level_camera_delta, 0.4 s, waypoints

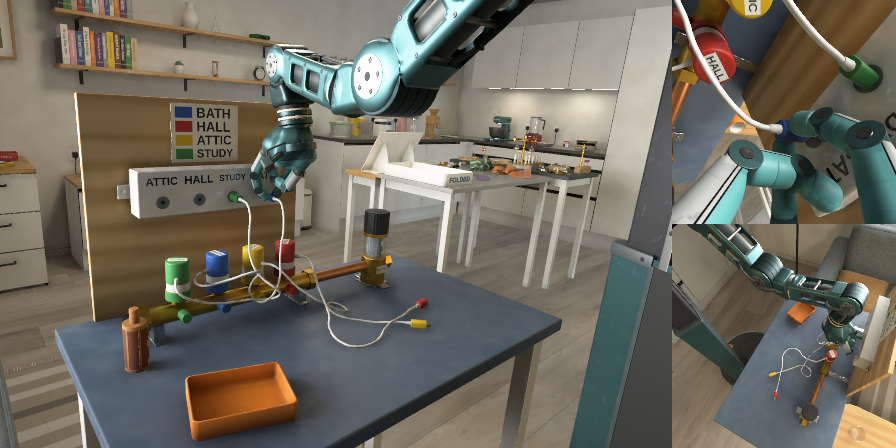R -110 176 861, -30 86 40, -60 -50 62, 21, tips 0 30 106, 12 7 151, -12 7 150. Base. Camera 395, 1 25 97, 100 -6 0

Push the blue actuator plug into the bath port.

R493499509499500499496t500500500i478487484m521488485 B500500500
